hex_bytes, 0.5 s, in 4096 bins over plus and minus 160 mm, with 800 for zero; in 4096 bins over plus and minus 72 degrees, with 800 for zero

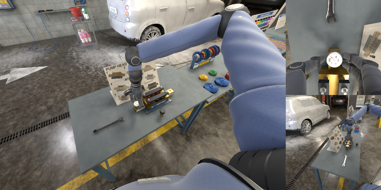R -42 612 498, 0 100 0, -48 0 87, 51, tips 0 -37 176, 15 36 178, -15 38 178. Base. Head -15 46. Camera 694, 0 72 69, 100 0 0

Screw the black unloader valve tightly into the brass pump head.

802808746800800800A6A8008008008007F0801800800800800800800800800
